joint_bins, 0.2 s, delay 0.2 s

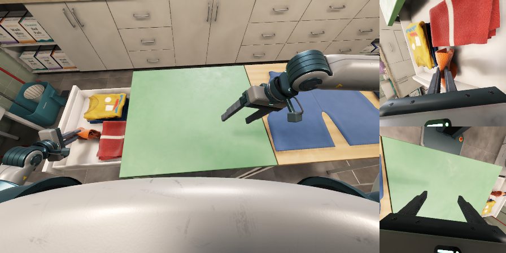R joints 84 61 -94 144 -101 67 80, 394 -179 981, 6 34 -94, -8 94 33, 100. L joints -40 45 23 119 -140 43 -76, 415 559 797, 68 5 -73, -73 -4 -68, 12. Torso joints 762. Base. Head 0 63. Camera 116 1 1466, 45 0 -89, 0 -100 0

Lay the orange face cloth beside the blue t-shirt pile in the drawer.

128 128 128 128 128 128 128 200 127 130 129 127 132 128 128 15 128 128 128 128 128 128
